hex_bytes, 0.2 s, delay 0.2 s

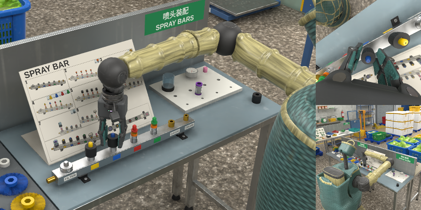R -97 961 1313, 0 100 0, -99 0 14, 41. Base. Camera 1050, 2 54 84, 100 -4 0

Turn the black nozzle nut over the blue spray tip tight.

7FE8008008138032F3A31800800800
